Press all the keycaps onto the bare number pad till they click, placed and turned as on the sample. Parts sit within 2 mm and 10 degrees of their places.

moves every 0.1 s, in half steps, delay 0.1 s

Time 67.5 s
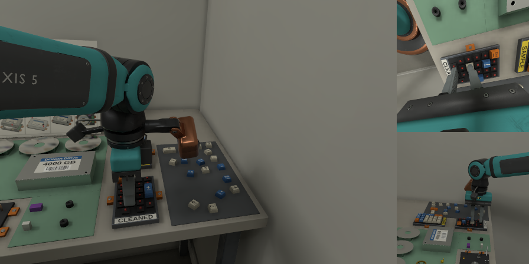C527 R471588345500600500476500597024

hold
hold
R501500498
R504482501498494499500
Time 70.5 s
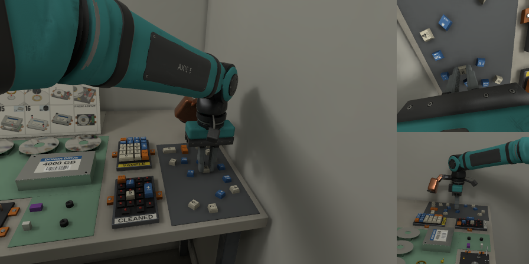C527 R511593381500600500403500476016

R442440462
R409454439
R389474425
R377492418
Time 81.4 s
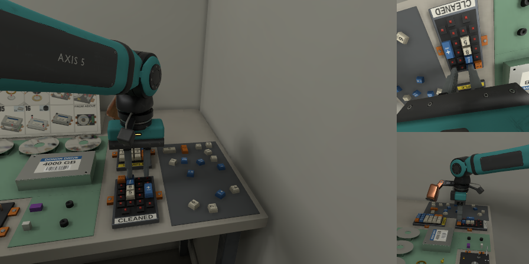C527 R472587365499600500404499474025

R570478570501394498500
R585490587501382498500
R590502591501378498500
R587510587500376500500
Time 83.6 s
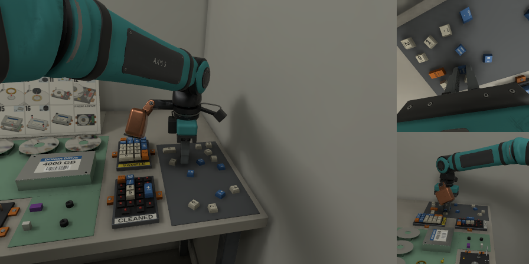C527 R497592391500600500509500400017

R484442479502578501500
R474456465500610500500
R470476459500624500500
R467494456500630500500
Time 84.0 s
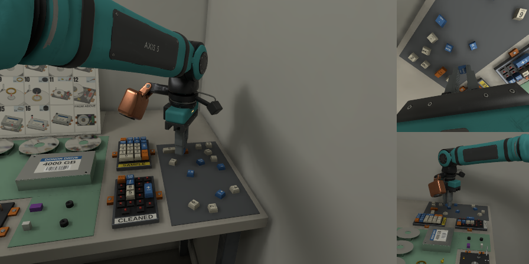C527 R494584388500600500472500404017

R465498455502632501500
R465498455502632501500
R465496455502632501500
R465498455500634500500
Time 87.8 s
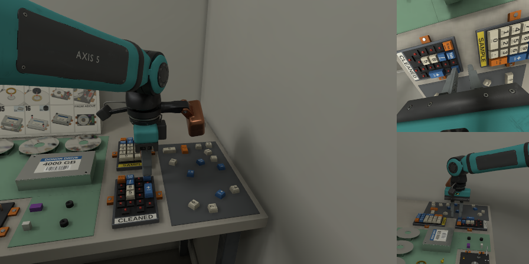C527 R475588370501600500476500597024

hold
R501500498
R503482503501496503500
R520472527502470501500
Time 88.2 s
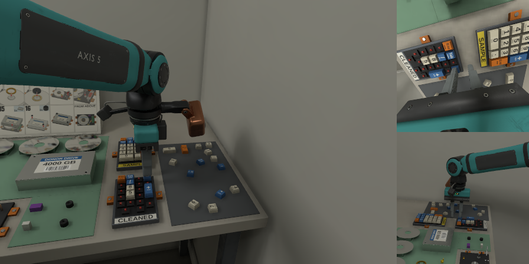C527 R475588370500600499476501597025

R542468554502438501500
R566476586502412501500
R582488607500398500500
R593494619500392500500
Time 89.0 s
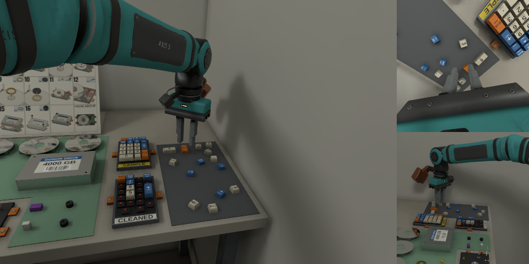C527 R499584402500600499405500530025

R545534557503422499500
R524536528503452499500
R509534510
R502526501500494500500
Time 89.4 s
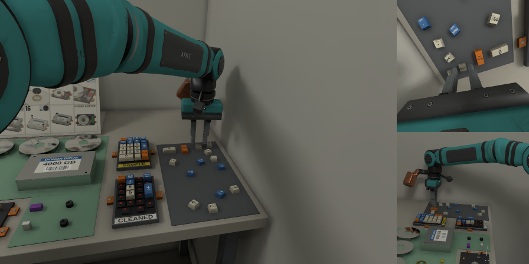C527 R506590411500600500401500489025

R499516497
R501508498
hold
R501498498
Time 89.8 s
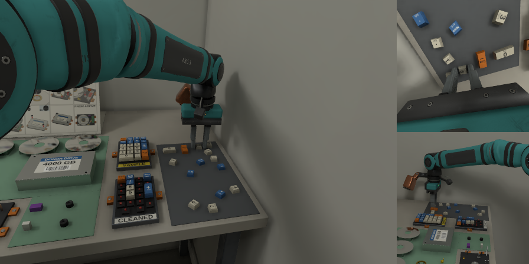C527 R507594411500600500401500487025

hold
hold
R499496497500500500476
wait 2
R501498498
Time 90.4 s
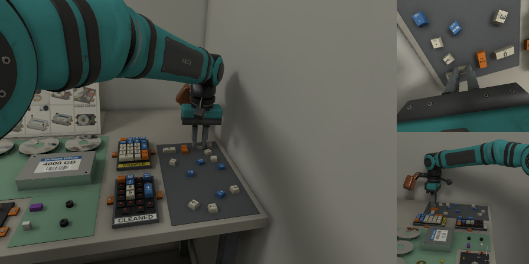C527 R507594411500600500401500487017

R501488498
R501472498
R492454482500484500500
R475442452500456500500
R453446419500428500500
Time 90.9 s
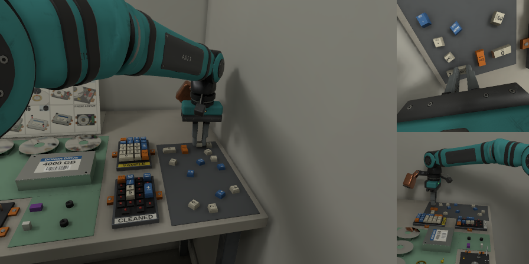C527 R507591412500600500401500486017

R436464389502410501500
R427484373500402500500
R424496365500400500500
R423498363498400499500
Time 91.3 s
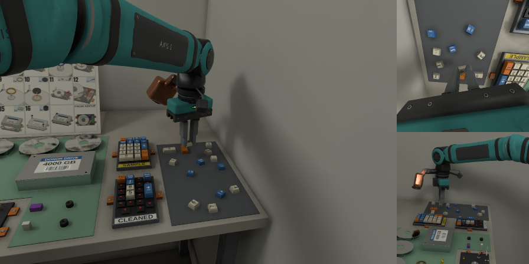C527 R497584395500600501420501440017

R423498363497398501500
R424498365497398501500
R427498373499398502500
R437502392499406502500
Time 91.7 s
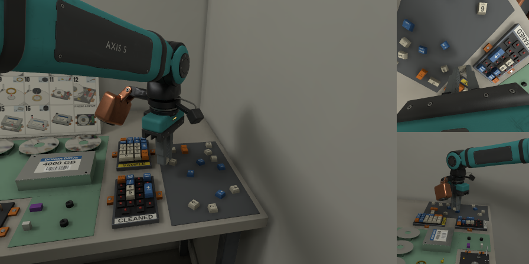C527 R484584372501600501469501405017

R453510419498420499500
R471520451498442499500
R487526476498468499500
R495524492
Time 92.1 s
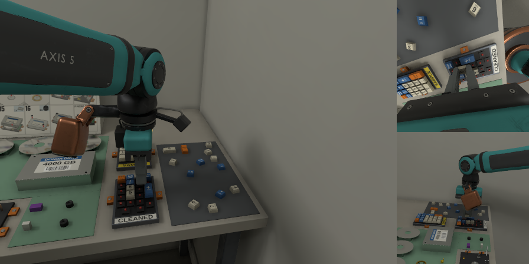C527 R475585356501600501519501402017

R499520497
R499512497
R499506497
hold
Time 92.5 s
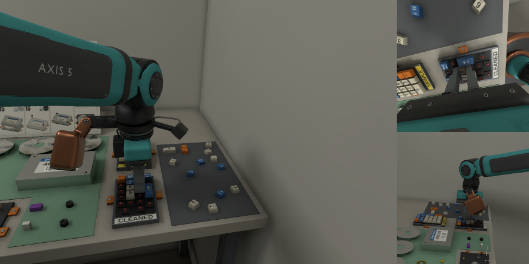C527 R474590356500600500524500403017

hold
R501498498500500500510
R501498498500500500508
hold
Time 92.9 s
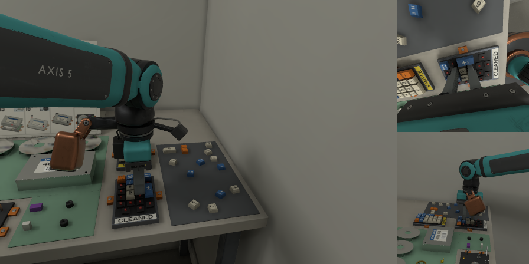C527 R474590355500600500524500403027

hold
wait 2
R498484499
R499472502
R494474515
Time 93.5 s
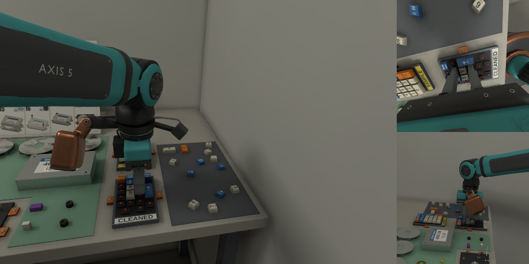C527 R474589356500600500524500403025

R492488527
R493504525
R495514513
R497522501
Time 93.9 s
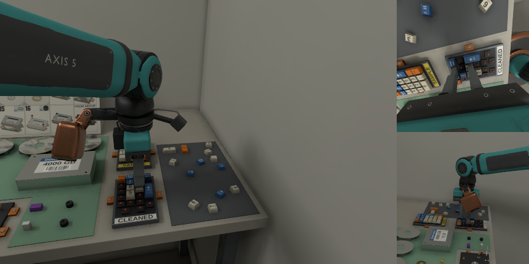C527 R473587360500600500524500403025

R499526497
R500524500
R500520500
R500502500
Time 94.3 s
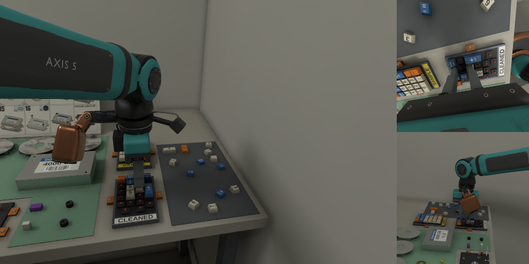C527 R473588360501600500524500403025

R499484497
R499480497
R499482497
R499490497502500501500
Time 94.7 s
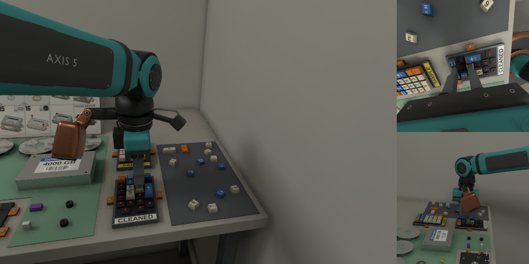C527 R473587360500600500524499403025

hold
hold
R520490527500528500534
R541482558500558500500
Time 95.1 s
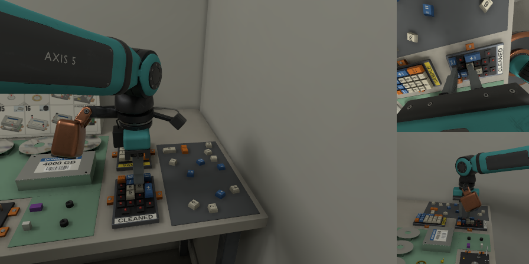C527 R473586360500600500523500403025

R565484594500584500500
R579490614500594500500
R587496623502598501500
R590498627502598501500
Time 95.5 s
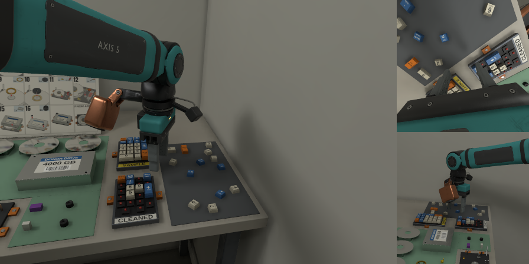C527 R482584373500600500483500402059

R589498629503598499500
R589498629501598498500
R585506623501600498500
R578514612503598499500
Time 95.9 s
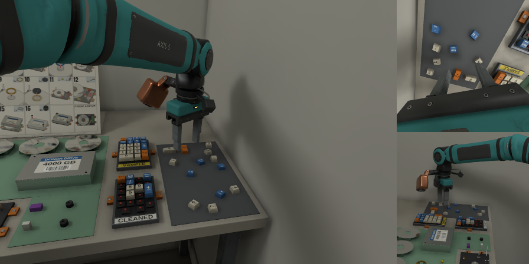C527 R500584398500600499425499434059

R562526587503586499500
R543532558503570499500
R523536530501542498500
R509534512501520498500
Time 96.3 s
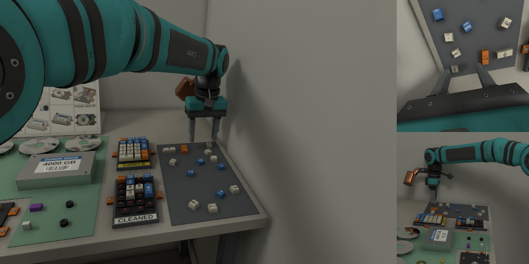C527 R510589413500600500402500478059

R501526503
R501516498502500501500
hold
hold
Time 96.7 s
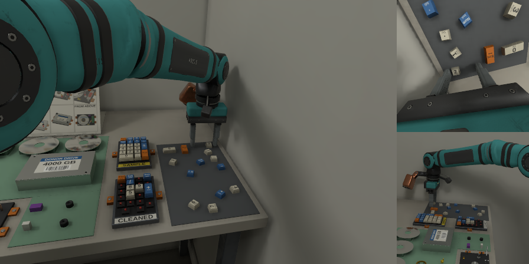C527 R510594414500600500401500483059

R499498497
hold
hold
R501498498500500500460
R501496498500500500460
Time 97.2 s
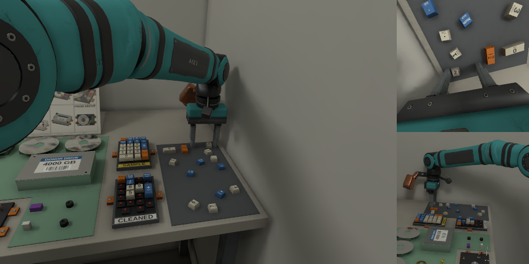C527 R510594414500600500402500483059

R501496498500500500460
R501496498500500500471
hold
hold
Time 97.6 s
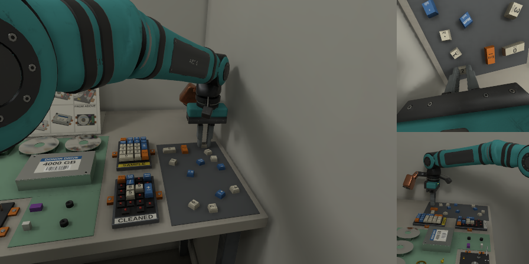C527 R511594414500600500402500483016

R499496497
R499482497
R496464494500506500500
R477446470500538500500
R452440440500578500500
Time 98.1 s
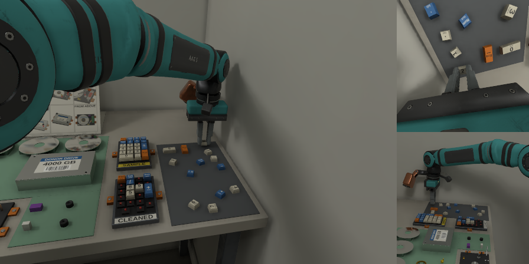C527 R510591414500600500401500485016

R427454409500608500500
R415474390500622500500
R423492384500630500500
R440496386500634500500
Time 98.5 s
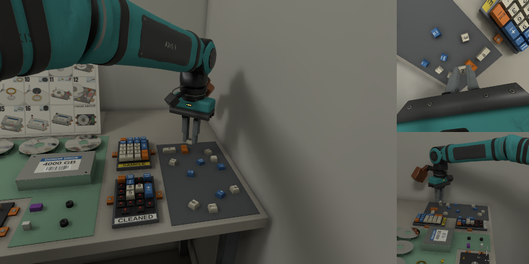C527 R498584399500600500411500546016

R458498389500636500500
R466498390500636500500
R460498389500636500500
R450496388499634502500
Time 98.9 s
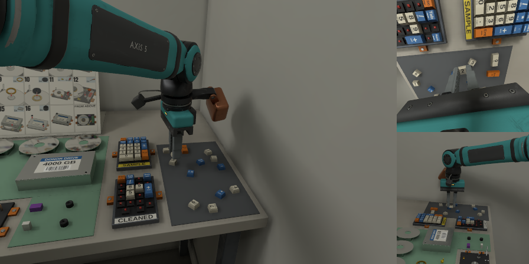C527 R490584380500600501473499596016

R441496387499632502500
R439498388497630501500
R440498391497630501500
R442498398497630501500
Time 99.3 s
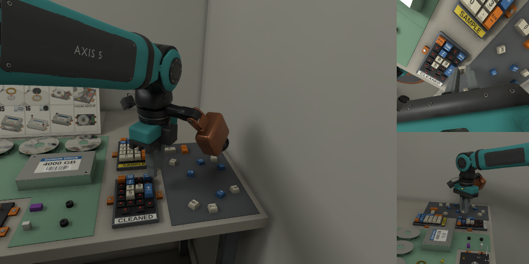C527 R480584361500600501550499587016

R451502414499620502500
R464510436499604502500
R478520460499572502500
R490524481497540501500
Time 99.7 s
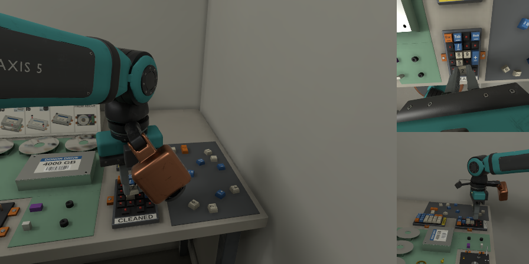C527 R473585347500600501594499535016

R496524494
R498518499
R499512497
hold
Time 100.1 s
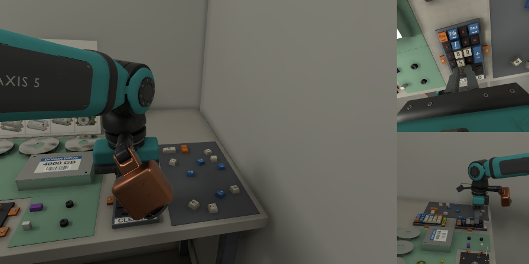C527 R472589345500600500597500524016

hold
R500498500
hold
R500498500500500500510
R500498500502500501509
hold
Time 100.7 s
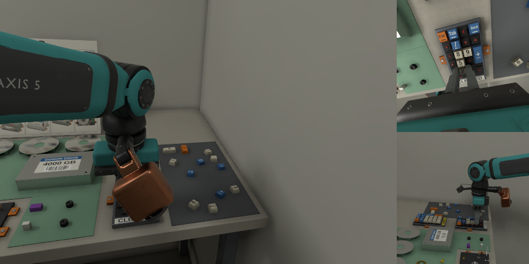C527 R472590345500600500597500524022

hold
hold
hold
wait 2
R499484497
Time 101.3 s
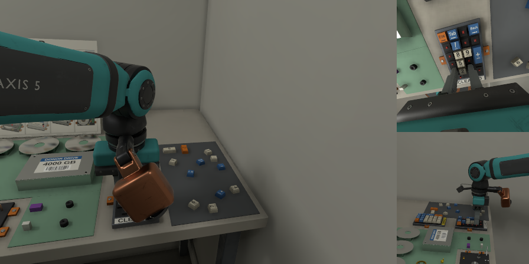C527 R472590345500600500597500524025

R501474498
R515474501
R528488504
R528504504
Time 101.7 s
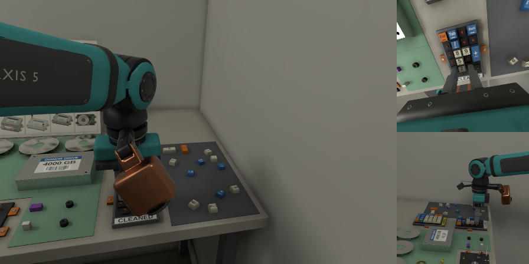C527 R473587345500600501597500524025

R516514502
R505522498
R501524498
R499522497
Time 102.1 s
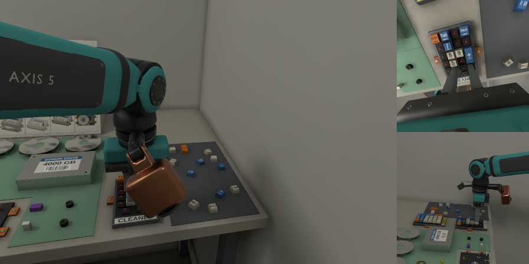C527 R476588346499600501597501524025

R499520497499500497500
hold
hold
hold
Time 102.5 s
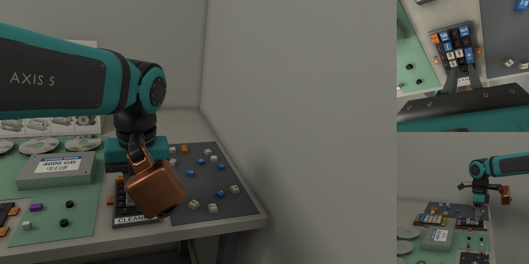C527 R476588346499600500597501524025

R501500498
R504484501
R523472525501508498500
R546468555501518498500
R574476589501528498500
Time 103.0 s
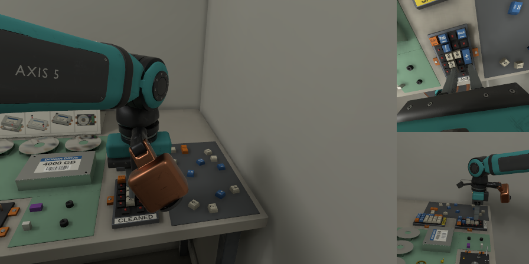C527 R477587347500600500597500523025

R590490610500532500500
R597504614500532500500
R591514606500532500500
R571526584501528498500
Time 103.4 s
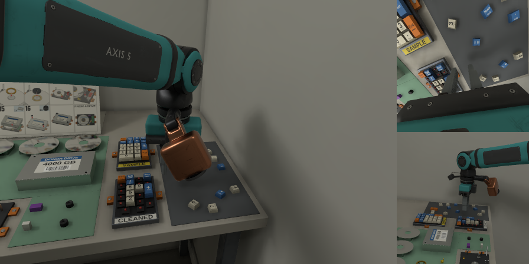C527 R493585367499600500600501503025

R550532557501524498500
R525536530
R510534512
R503526503
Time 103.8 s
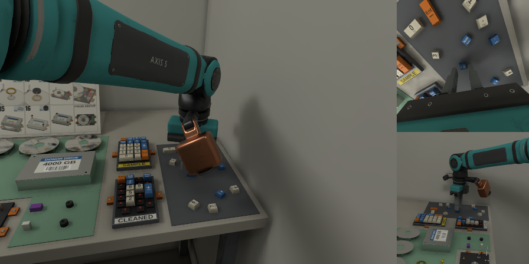C527 R501591377500600499600500491025

R501518498
hold
R499502497
hold
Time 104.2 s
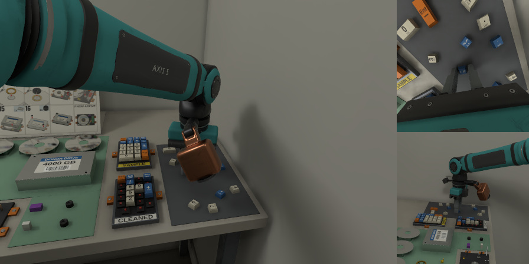C527 R502594377500600500600500490025

hold
hold
R499498497502500501475
hold
hold
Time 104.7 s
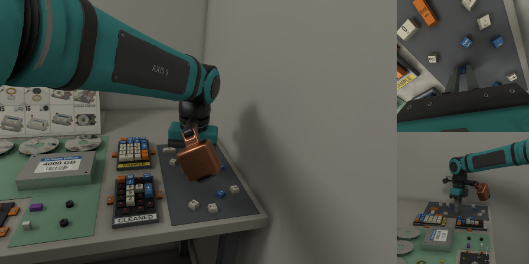C527 R502594377500600500600500490017

hold
R501494498
R501482498
R497464497500494500500
R480448491500460500500
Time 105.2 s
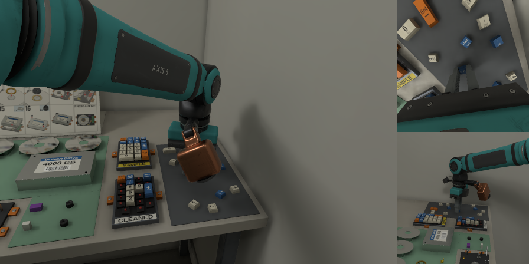C527 R502593377500600500600500490017

R458440482500420500500
R436454472501386498500
R419474466501368498500
R412492461500362500500
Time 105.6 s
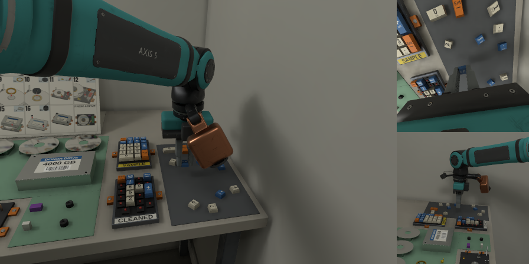C527 R496585375500600500596500528017

R409498462500358500500
R413498464500358500500
R421500467500360500500
R438506473500376500500
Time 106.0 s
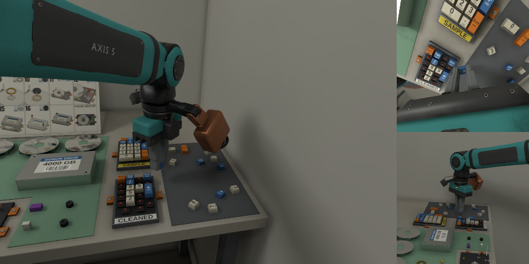C527 R481584368500600500542500591017

R458514480500398500500
R477522487502436501500
R489524494
R497522497
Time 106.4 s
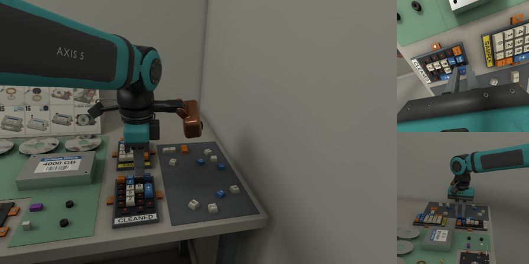C527 R472586365501600500483500599017

R501516498
R501508498
hold
hold
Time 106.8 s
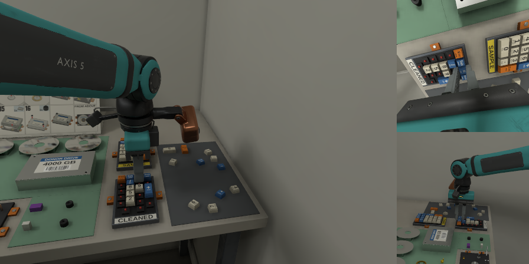C527 R472590365500600501476499597017

R499498497500500500510
R499498497500500500508
hold
hold
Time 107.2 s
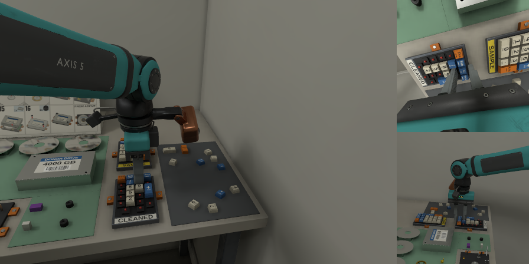C527 R472590365500600500476500597027

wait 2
R501484498
R499474502
R496474516
R492486529
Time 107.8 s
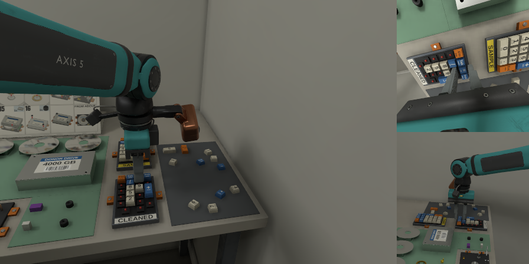C527 R472588365500600500476500597025

R492504527
R495516513
R499522502
R501522498
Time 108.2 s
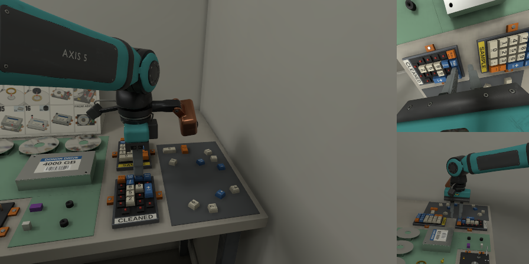C527 R471588369500600500476500597025

R501522498
R501522498
hold
hold
